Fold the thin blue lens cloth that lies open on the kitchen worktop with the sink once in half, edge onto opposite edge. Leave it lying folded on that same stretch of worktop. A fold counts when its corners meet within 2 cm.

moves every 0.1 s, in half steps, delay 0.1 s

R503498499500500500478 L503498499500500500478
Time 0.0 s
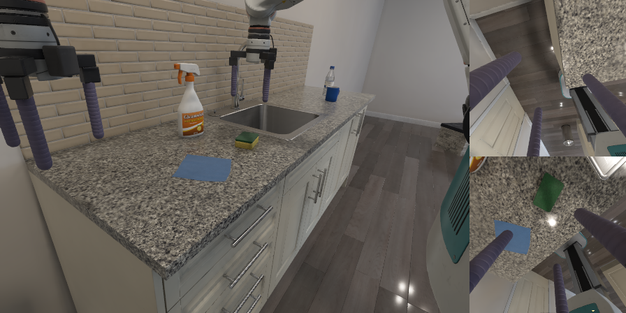C525 R519536443500600500558500582116e597441391 L436537332500600500558500582116e515443280

R495506492492496504500 L512506513500496500500
R481520478480492508500 L527520536500490500500
R470528472471488510500 L540528558500488500500
R464528470467488513500 L547530569499486502500
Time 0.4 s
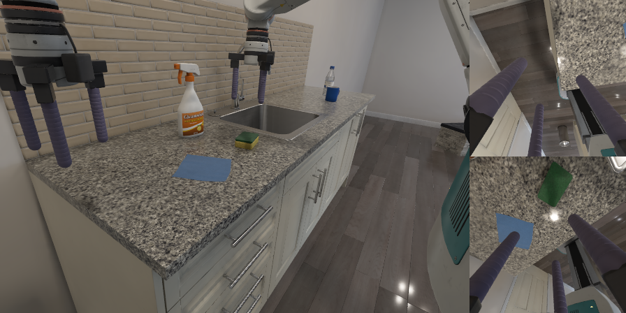C525 R515539440497599490554510584094e597442395 L440540337500600500554500584094e516443283

R463526463467488515500 L552530573499484502500
R460524457465486515500 L557530575500484500500
R457522456465484515500 L559530577500484500500
R453526455464486516500 L559532582500484500500
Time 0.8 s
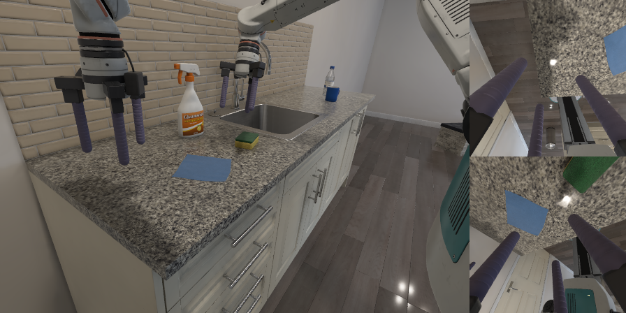C525 R505546430489591460541541582094e595454413 L453549356500600499542501591094e523445298

R453528455462486516500 L558536584502484501500
R455532455462486516500 L560540584503484499500
R455538455462486516500 L559546582501482498500e500534551
R457544456465486515500 L558554579500484500500e480538537
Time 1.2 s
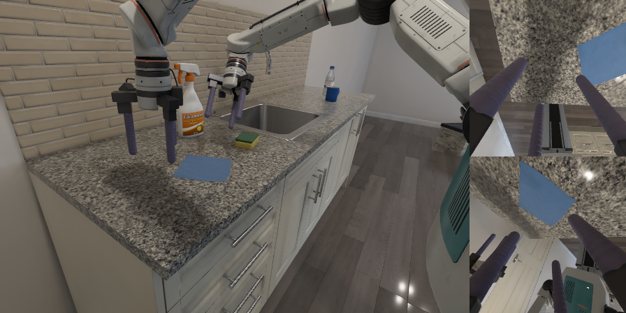C525 R496553422485577438528564572094e591466423 L465557373500600499531501595094e527449309

R460550457465486515500 L553560575502484501500e470542534
R462554458465486515500 L549564568502484501500e468546535
R466558464467488513500e443612511 L545566562502486501500e471550538
R471558468470488512500e443612498 L541566556502486501500e470554536
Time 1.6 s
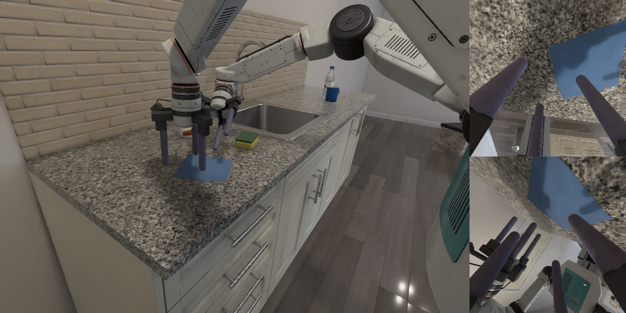C525 R486564414487555418513583554094e581488430 L476571390500600498519502598094e523457317

R481542476479492509500e458588493 L527546536e472544524
Re480544497 L510518512503496499500
R500496494 L503498497
R504494495
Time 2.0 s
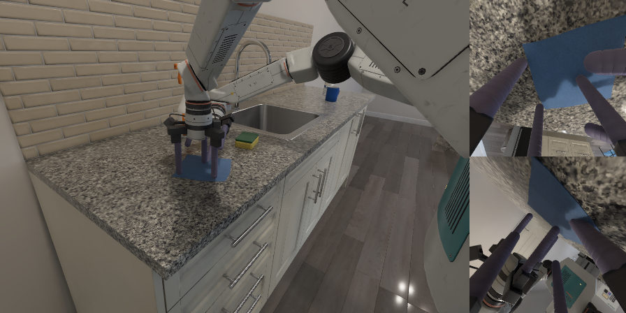C525 R483572411488544411506590544094e573503430 L481579397500600499513501599094e519464321

R503498497500500500500
hold
hold
hold
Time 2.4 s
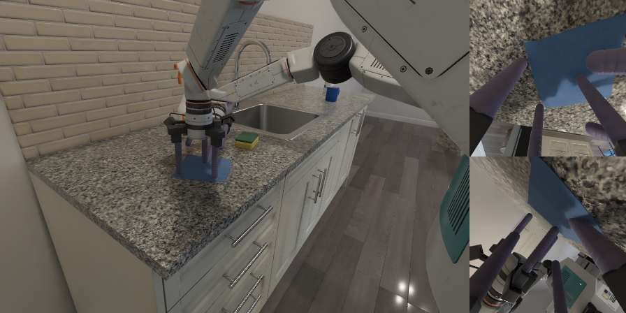C525 R483572411488544411506590544094e573504430 L481579397500600499513501599094e519464321

L500496496
hold
hold
hold
R501508496500502500500 L501510496500502500500
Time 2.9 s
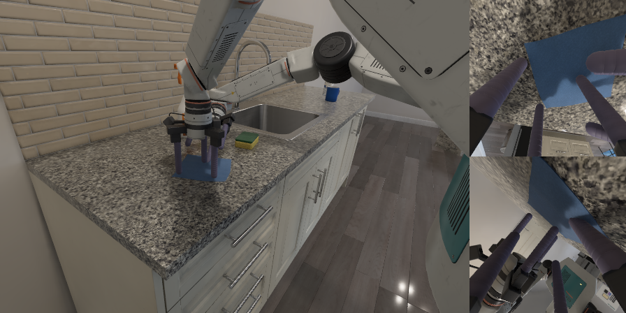C525 R483572411488544411506590544094e573504430 L481579397500600499513501599094e519464321

R502518494 L503520497
R504518495 L503520497
R501514496 L501514496
hold
